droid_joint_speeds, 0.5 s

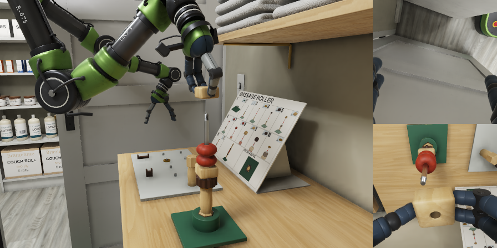R joints 32 12 122 -32 -103 -126, 448 -506 312, 21 -3 -98, 15 99 0, 37, tips 0 -27 129, 12 26 131, -12 27 130. L joints 2 47 28 -1 -116 -2, 636 241 108, 0 0 -100, -100 0 0, 126, tips 0 75 145, 12 -74 147, -12 -74 147. Torso joints 816. Base. Camera 141 -995 378, 45 87 -22, 89 -46 -1

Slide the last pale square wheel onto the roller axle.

[0.03, 0.01, -0.03, 0.00, 0.00, 0.01, 0.82, 0.000, 0.000, 0.000, 0.000, 0.000, 0.000, 0.000, 0.000, 0.000, 0.00, 0.00, 0.00, 0.00, 0.00, 0.00, 0.00, 0.000, 0.000, 0.000, 0.000, 0.000, 0.000, 0.000, 0.000, 0.000, 0.000, 0.000, 0.000, 0.000]
